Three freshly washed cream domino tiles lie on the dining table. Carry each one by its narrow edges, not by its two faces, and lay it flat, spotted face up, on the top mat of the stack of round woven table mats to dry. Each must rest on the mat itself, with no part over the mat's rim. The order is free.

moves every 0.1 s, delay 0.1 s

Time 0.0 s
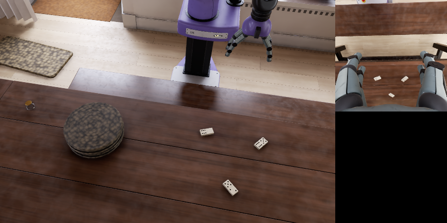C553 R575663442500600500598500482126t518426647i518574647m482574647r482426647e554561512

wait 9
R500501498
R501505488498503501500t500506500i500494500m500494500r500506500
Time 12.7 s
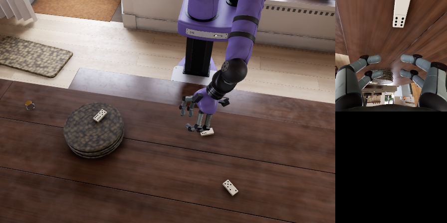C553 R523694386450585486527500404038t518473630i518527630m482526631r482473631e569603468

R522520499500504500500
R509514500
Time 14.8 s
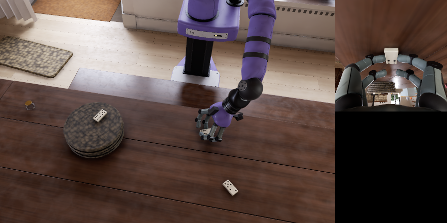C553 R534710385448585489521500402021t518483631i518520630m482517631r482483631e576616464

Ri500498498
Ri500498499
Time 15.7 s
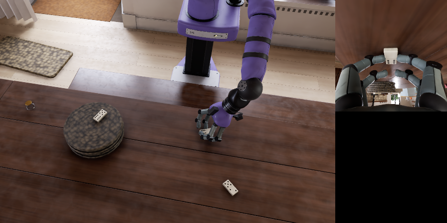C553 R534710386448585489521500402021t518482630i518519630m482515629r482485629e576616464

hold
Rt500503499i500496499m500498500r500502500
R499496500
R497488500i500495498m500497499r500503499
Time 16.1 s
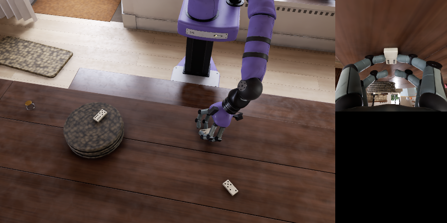C553 R534710386448585489521500402021t518482630i518519630m482514629r482486629e576616464

R489480499500497500500i500496498m500499500r500501500
R476477497500494500500t500502499m500501500r500499500
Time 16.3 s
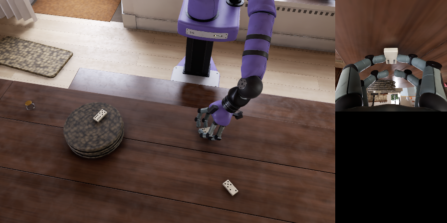C553 R533707386448585489521500402020t518482630i518519630m482513629r482487629e576614465

R463479495500491500500i500497499m500501501r500499501
R454483494500489500500
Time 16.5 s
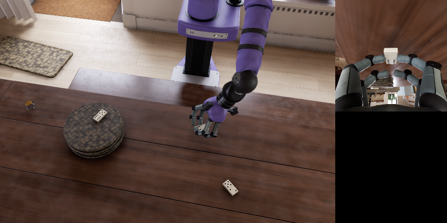C553 R526701384449585486527500404020t518482630i518519630m482513629r482487629e573610466

R450486494500487500500
R448487494500487500500
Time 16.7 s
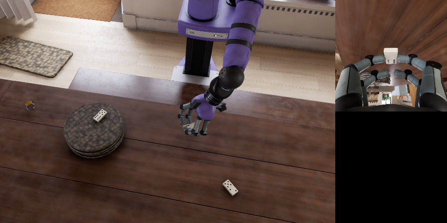C553 R516698383450585481535500407021t518482630i518519630m482514629r482486629e566606465

R449488494500487500500
R449487494500487500500
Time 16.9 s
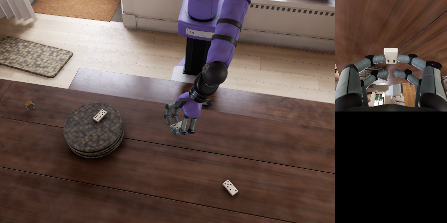C553 R504695381452585477545500411021t518482630i518519630m482514629r482486629e558603465

R449487494500488500500
R449487494499488500500
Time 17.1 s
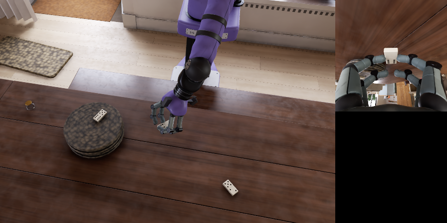C553 R493693380455585472553501415021t518482630i518519630m482514629r482486629e549600465

R449487494499487500500
R449487495500487500500
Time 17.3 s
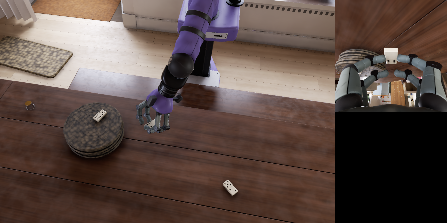C553 R482690378458585468561500421021t518482630i518519630m482514629r482486629e539599466

R449488495500487500500
R449489494500487500500
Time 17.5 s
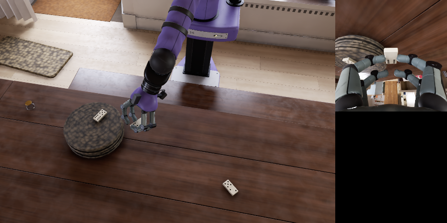C553 R471687377461585464569501427021t518482630i518519630m482514629r482486629e528598468

R449490494500487499500
R449492494499487499500
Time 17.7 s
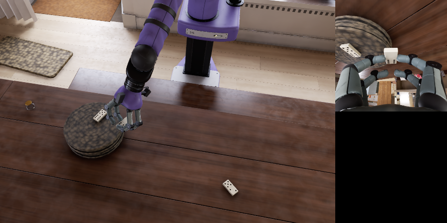C553 R459685375465585461575501434021t518482630i518519630m482514629r482486629e517600469

R455498496499490500500
R466506497499494500500
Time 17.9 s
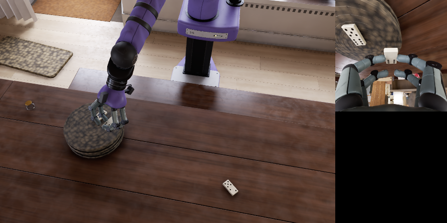C553 R448684374469585457581500441021t518482630i518519630m482514629r482486629e506605471

R480508498
hold
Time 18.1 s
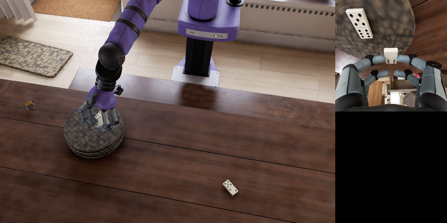C553 R442686373471585456583500444021t518482630i518519630m482514629r482486629e499611472

R499500500
hold
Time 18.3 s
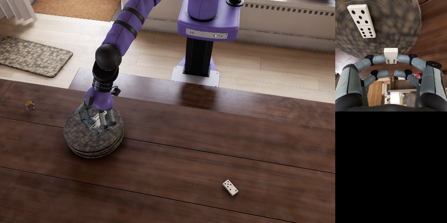C553 R441686373471585456583500445021t518482630i518519630m482514629r482486629e498613472

hold
R501506501
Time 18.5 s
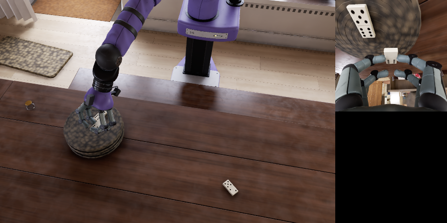C553 R441686373471585456583500444021t518482630i518519630m482514629r482486629e498613472

R502513502
R501516502
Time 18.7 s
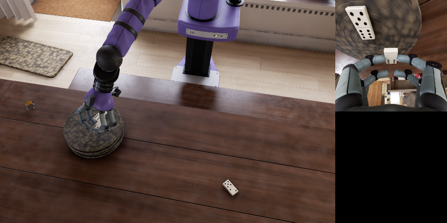C553 R441688373471585456583500444021t518482630i518519630m482514629r482486629e498613472

R501514501
R500511501
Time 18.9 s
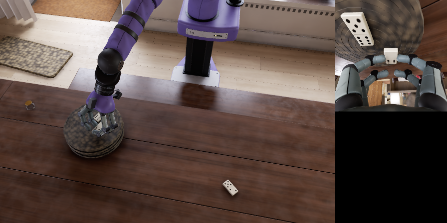C553 R441692374471585456583500444021t518482630i518519630m482514629r482486629e498614471

R500508500
R500504500
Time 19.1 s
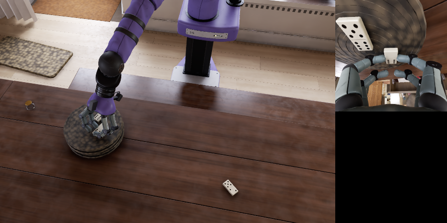C553 R441694374471585456583500444021t518482630i518519630m482514629r482486629e497615471

R500501500
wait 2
Rt500501500i500498499
R500500500501500500500t500499500i500499500
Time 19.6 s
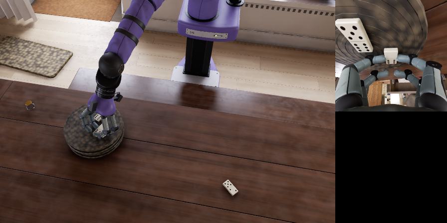C553 R441694374471585456583500444020t518482630i518519630m482514629r482486629e497616471

Ri500501500m500501500r500499500
Rt500498500i500502500m500502500r500498500
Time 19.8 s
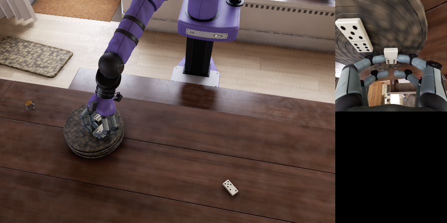C553 R441694374471585456583500444021t518482630i518519630m482514629r482486629e497616471

Rt500498500i500503500m500503500r500497500
R501497500t500497500i500504500m500504500r500496500
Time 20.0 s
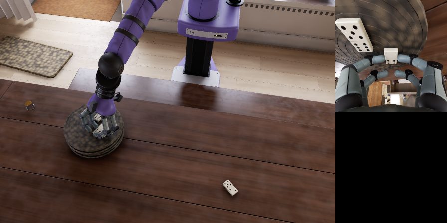C553 R441694374471585457583500444023t518481630i518520630m482515629r482485629e497616471

R504489499t500491501i500510500m500510500r500490500
R509481496499499501500i500508501m500510501r500490501
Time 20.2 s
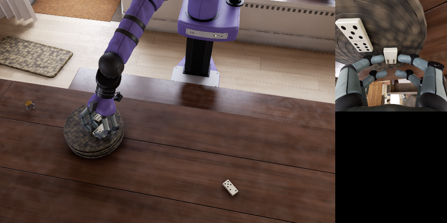C553 R442694374471585457583500444028t518479630i518522630m482517630r482483630e498616471

R523483490498495501500t500496500i500503500e512484500
R538490484497490500500e515484499
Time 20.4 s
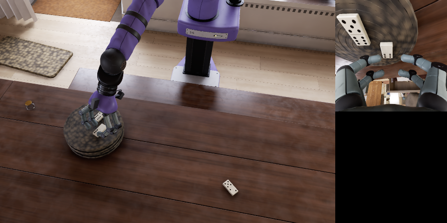C553 R444689372471584455584500446040t518472631i518528630m482524630r482476630e499613471

R547497481496488500500i500499500
R548500481496488500500m500501500
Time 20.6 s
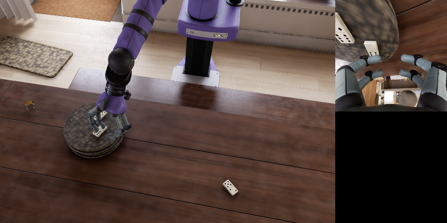C553 R454688368475583451588499453039t518473630i518528630m482526630r482474630e502610471

R548502481496488500500r500499500
R548502481496488501500
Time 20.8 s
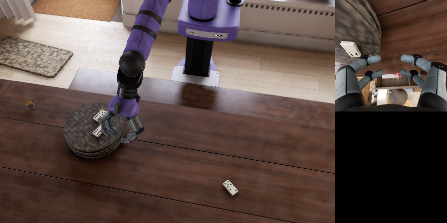C553 R465688364480582446592498462039t518473630i518527630m482527630r482474630e505607470

R549503481496488501500
R548503481496488500500
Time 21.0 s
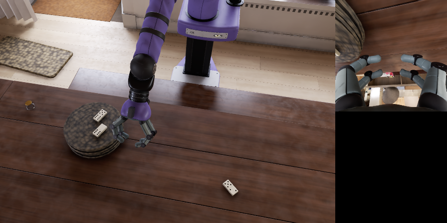C553 R476689359484580442595498470039t518473630i518527630m482527630r482473630e508606470

R548503481496488500500
R548502481496488500500
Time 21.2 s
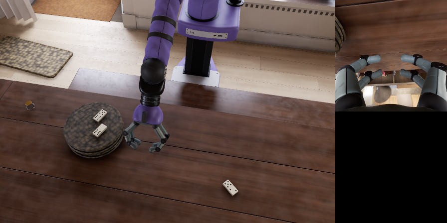C553 R487689355489578438598497479038t518473630i518527630m482527630r482473630e510607468

R548503480496488500500
R549503481496488500500
